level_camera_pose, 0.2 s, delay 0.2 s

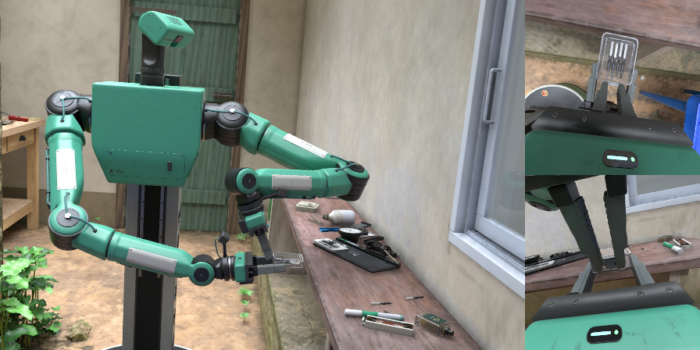R 83 496 1427, 99 -15 3, 3 -1 -100, 60. L 49 470 1426, 40 92 1, 2 0 -100, 17. Camera 1355, 1 18 98, 100 -7 0
R521624607599485503503499400060 L512618607540592501502500400017

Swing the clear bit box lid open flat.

R520626607599485503503498400051 L521604607538593501502500400000
